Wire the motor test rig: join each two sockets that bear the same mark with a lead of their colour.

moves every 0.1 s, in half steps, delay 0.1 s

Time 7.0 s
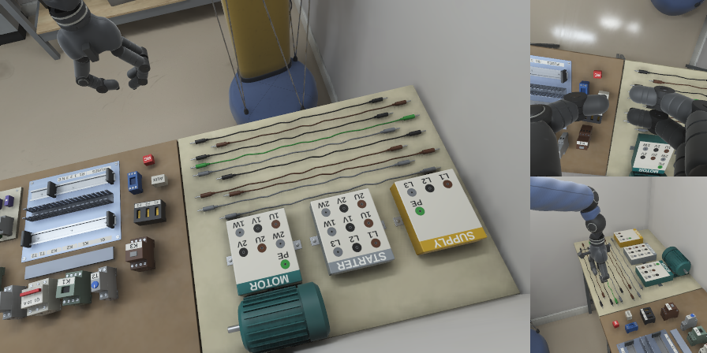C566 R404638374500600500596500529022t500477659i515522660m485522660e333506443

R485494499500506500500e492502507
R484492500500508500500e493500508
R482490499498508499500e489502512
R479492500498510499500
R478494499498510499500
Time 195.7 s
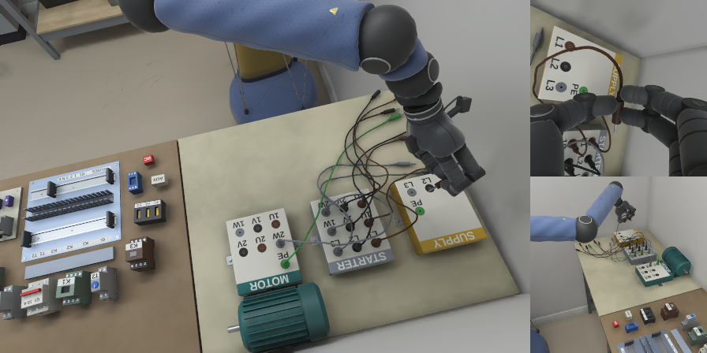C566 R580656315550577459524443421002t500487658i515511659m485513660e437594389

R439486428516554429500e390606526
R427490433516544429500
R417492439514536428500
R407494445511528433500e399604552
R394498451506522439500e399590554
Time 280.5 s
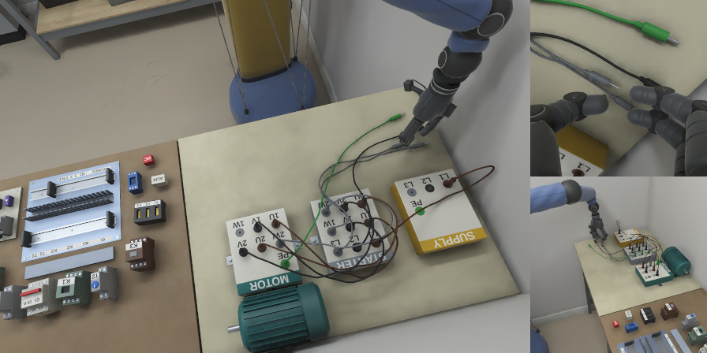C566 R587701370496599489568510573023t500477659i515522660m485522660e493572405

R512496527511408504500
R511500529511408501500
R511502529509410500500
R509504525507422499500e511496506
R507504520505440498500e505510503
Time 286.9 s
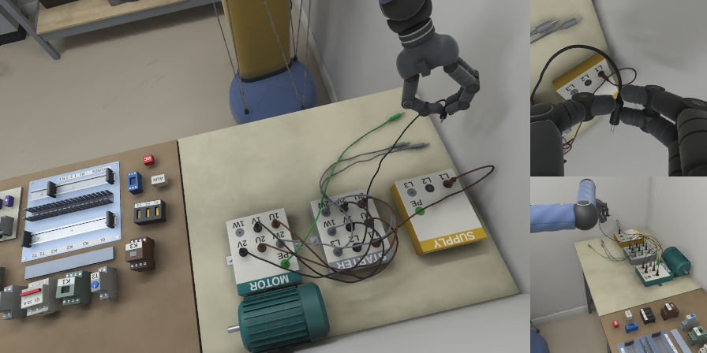C566 R586652356552573457575436483004t500485659i515512660m485512661e431578387

R503492465534558425500e426622519
R502496467536554422500e433628527
R503496465538548418500e440630535
R503500465539544416500e449632543
R505504462539536416500e464632549
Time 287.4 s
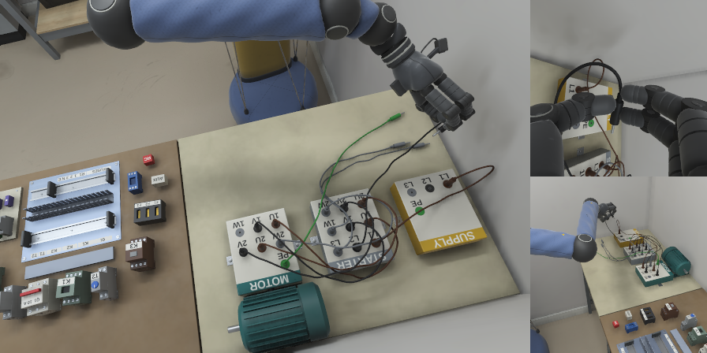C566 R587650346567549445503424435004t500485659i515512660m485512661e415609392

R505514462537530415500e479632555
R508532456538524414500e497636564
R508550456533518420500e516632570
R510584460524512436500e533620568
R514606471514506453500e544600561
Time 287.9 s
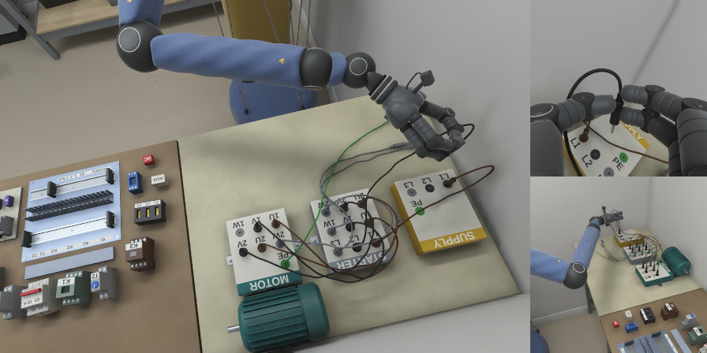C566 R588655335576518438443474422004t500485659i515512660m485512661e411641406

R515612481506504472500e547576551
R513600489501502485500e545554538
R514580496499500493500e537538527
R510558499e529524518
R506528501e518512510
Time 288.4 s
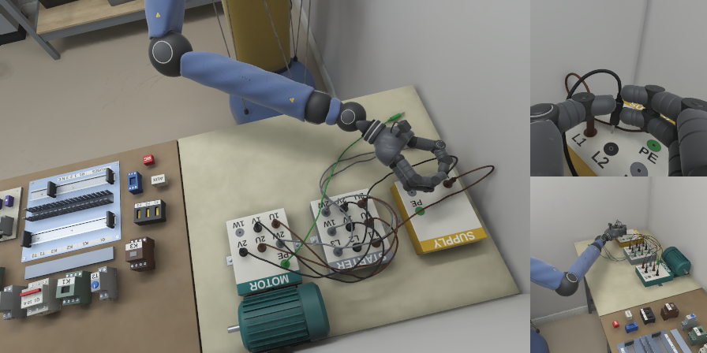C566 R591680328577505437437496423004t500485659i515512660m485512661e421658417

R502508501e510504503
Re507500499
hold
hold
hold
R503496504
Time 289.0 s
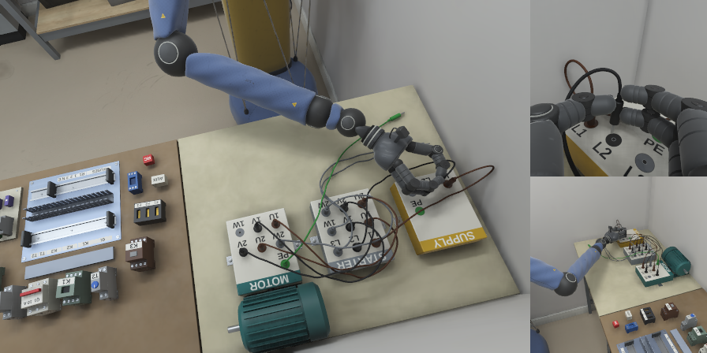C566 R592685328577505437437495423004t500485659i515512660m485512661e423660419

hold
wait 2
R501502503493500505500
R501508503485500510500
R500512504488500509500
R501512503
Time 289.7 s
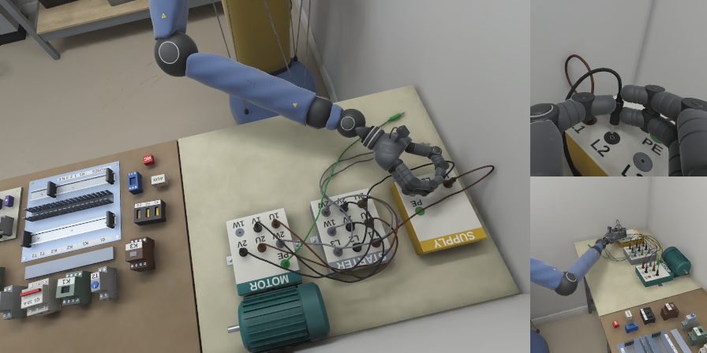C566 R592686328577504436437488423004t500485659i515512660m485512661e423659418

R502508501
R504504502
R503504504
R499504506
hold
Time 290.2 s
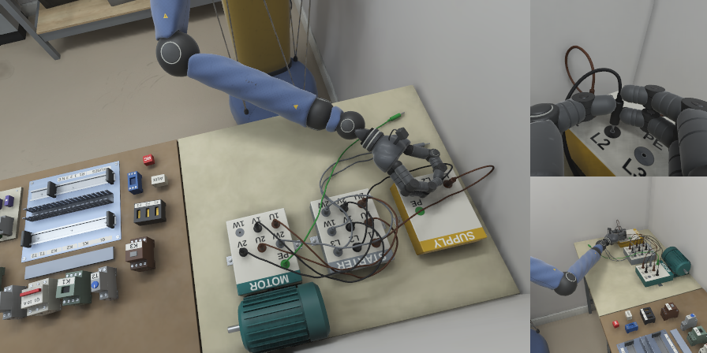C566 R592689328577504436437487423004t500485659i515512661m485512661e424660419

hold
R501500503
hold
hold
R500502504e502496496
R498508504
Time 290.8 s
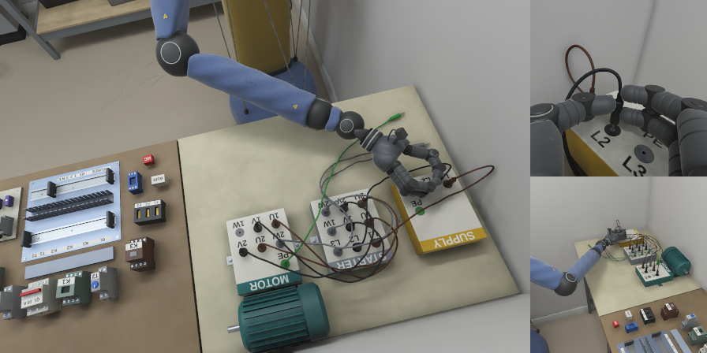C566 R592689329577504436437487423004t500485659i515512660m485512661e424660419

R498512504
R501516503501500503500
R501514503
R499516502
R498518504502500501500
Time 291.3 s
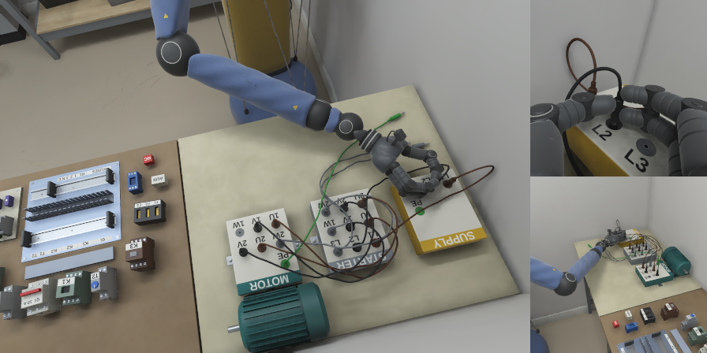C566 R591691329577505436437486423004t500485659i515512660m485512660e424660419

R501516503504500502500
R501520503503500504500
R500524504t500506497i500495498m500495498
R500524504
Rt500507496i500494497m500494497
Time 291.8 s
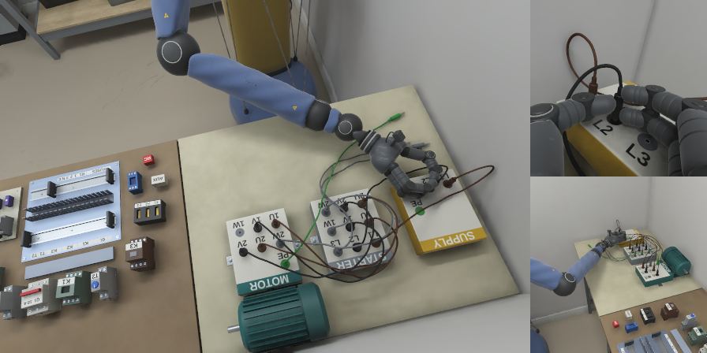C566 R591693329577506437438487423004t500485660i515512660m485512661e424661420

hold
R501516503
R501514503t500508495i500493497
R502506501t500504496i500497498m500497497
R502498501t500497499i500504500m500504499e499494493
Rt500492500i500509500m500509499
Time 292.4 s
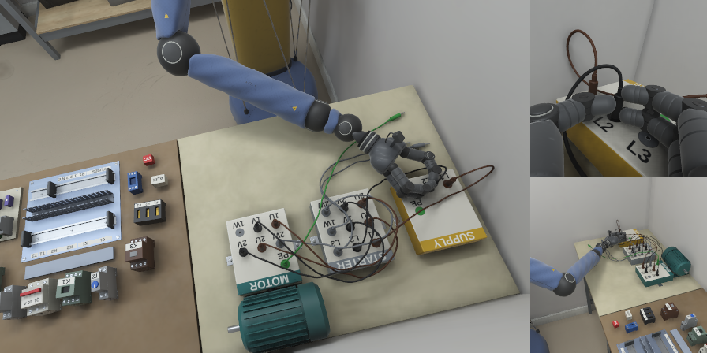C566 R591694329577507437438487423005t500485659i515512660m485512660e424662420

R502496501t500491501i500510501m500510500
Rt500494500i500509501m500509501
R497494505i500503501m500507501
R483488518m500502500
R468474530i500499500m500499500
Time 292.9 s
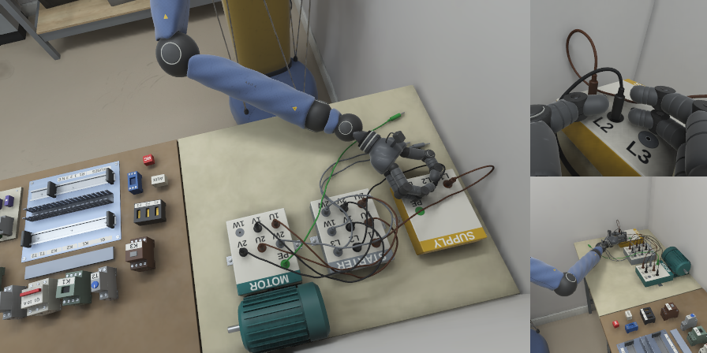C566 R591694329577507437438487423024t500477659i515522660m485524660e423661419

R454446539e434488496
R451420544499500502500m500498500e425474486
R460396544496496511500e424450472
R472386546489488524500e430428457
R486392550480480544500e438396439
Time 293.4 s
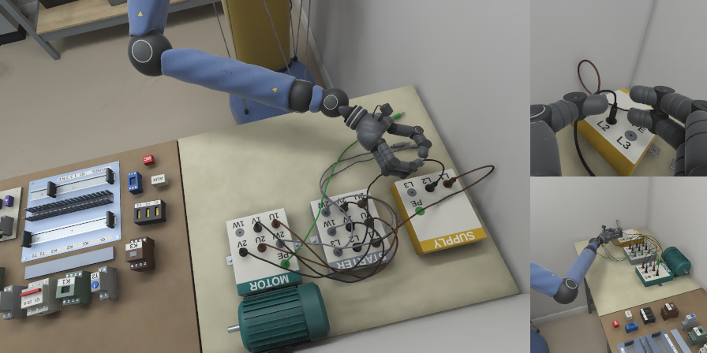C566 R580676340577510437440482422023t500477659i515522660m485522660e406656417

R495418554473470558500e454374429
R500440555465462568500e470362429
R499460552461458572500e489356432
R502478551455452573500e509360439
R501488548453446573500e525360445
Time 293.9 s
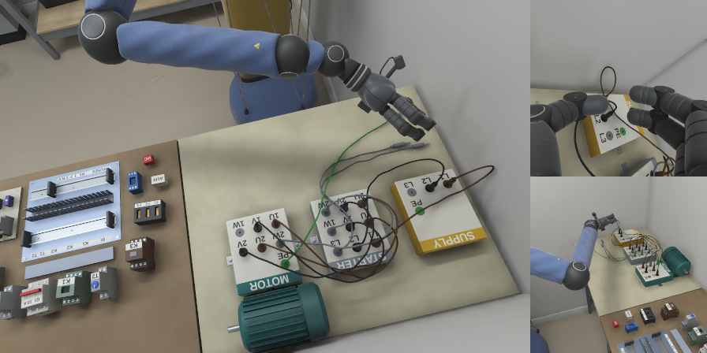C566 R578660353580537453485437424022t500477659i515522660m485522660e396626401

R501494548452438572500e538364452
R502498547452434567500e552368460
R502504547451430564500e559374466
R503506545453428561500e572378473
R503508545456424560500
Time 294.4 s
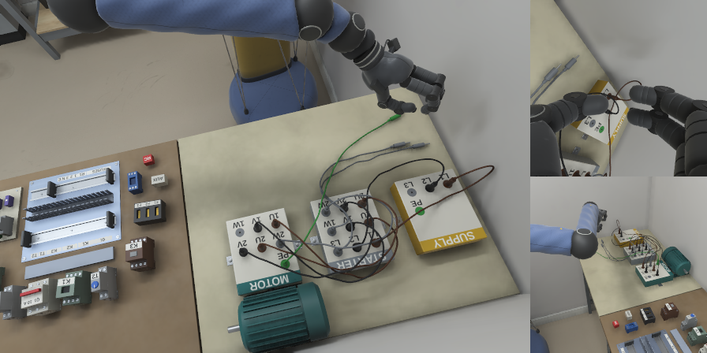C566 R577661366571565473559424473022t500477659i515521660m485522660e405593390

R505510546458420557500
R505512546460416553500e595400493
R504516543461414550500e600400500
R504516543465412547500e604408507
R504522543469410544500e607422513
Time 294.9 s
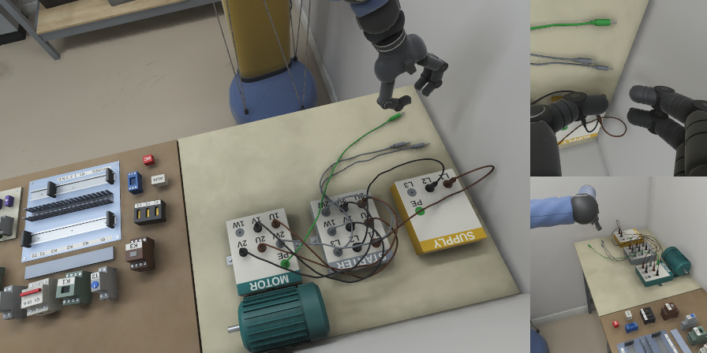C566 R577666377549586489577463551022t500477659i515521660m485522660e426565387

R505522541471406541500e610424519
R504528543473404540500e620432527
R504534543479404539500e623442533
R505542541483404536500e631456540
R505564532486406533500e632480543
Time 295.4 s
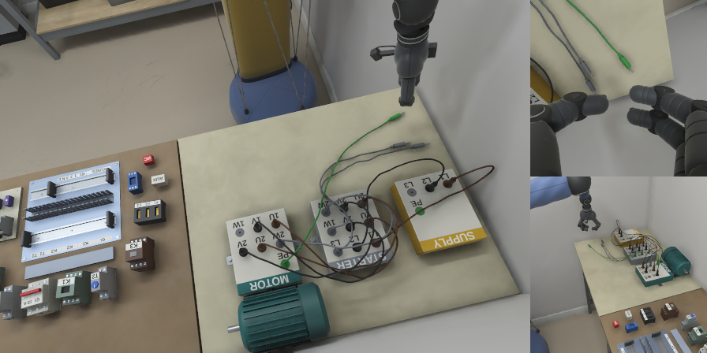C566 R576674388521598498514499599022t500477659i515521660m485522660e455547392

R507584524490414531500e633506545
R507598513494434524500e611532538
R506598501497458514500e581554526
R503584495498476508500
R502562492e521558503
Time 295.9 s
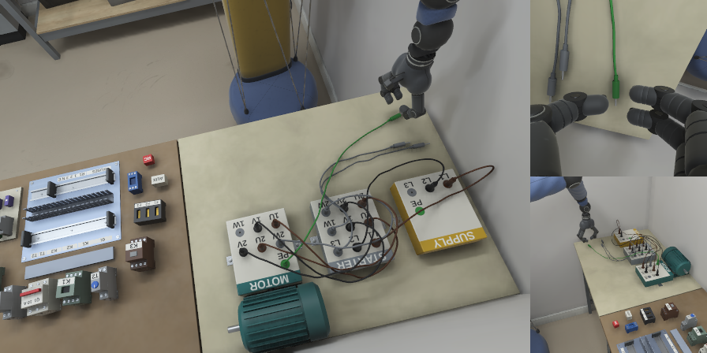C566 R577697390501600500455501589022t500477659i515521660m485522660e483549401

R502532496500498500500e508548498
hold
hold
R501496503
R502498501t500502500i500497500m500498500
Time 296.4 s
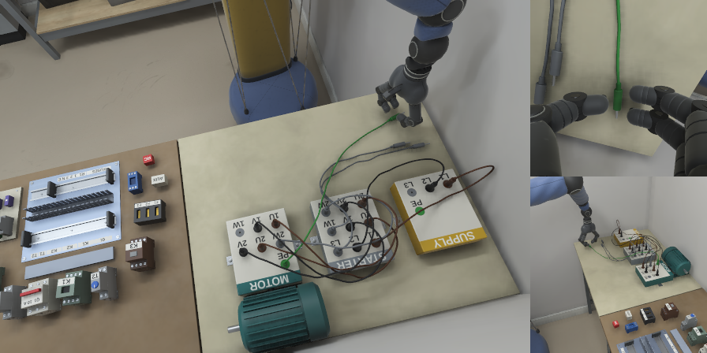C566 R577704390500600500453500588022t500477659i515521660m485522660e486557402

R500508500t500501500i500499500m500499500
R498520499t500503499i500497499m500498499
R497528501t500499500i500499500m500499500
R499528502t500501499i500498499m500498499e501536498
R499524502t500501500i500499500m500499500e499542497
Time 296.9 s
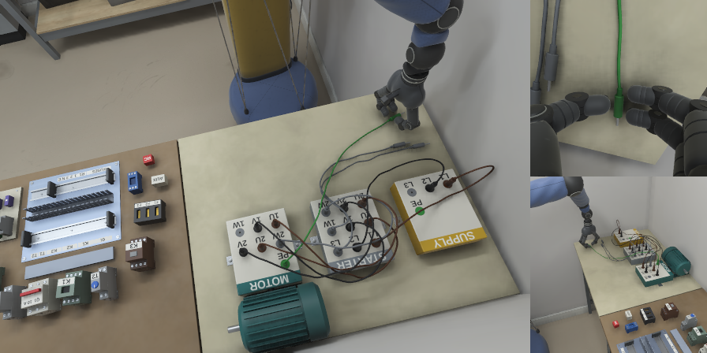C566 R577708389500600500453500588019t500478658i515519660m485520660e486559401

R499516502t500501500e494540494
R502506501t500503499i500498499m500498499e496528495
Rt500500501i500500501m500500501
R501502503t500501500i500499500m500499500
Rt500503499i500497500m500498500
